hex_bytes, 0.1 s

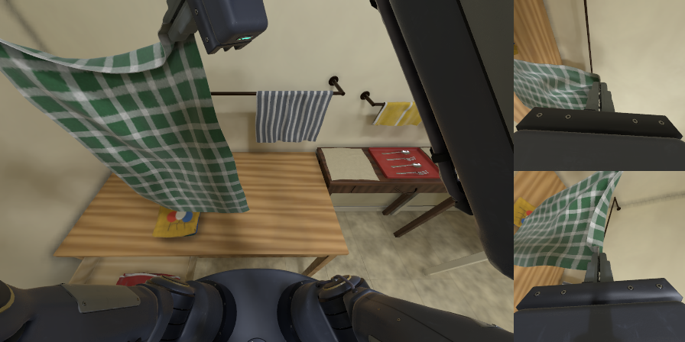R -100 42 277, -66 50 56, -33 -87 38, 2. L -381 42 274, 24 42 88, 11 -91 40, 2. Base. Head 0 49. Camera 1598, 0 75 66, 100 0 0

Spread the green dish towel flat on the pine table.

800800800800800800FFF80280280D800800800FFF800800800800800
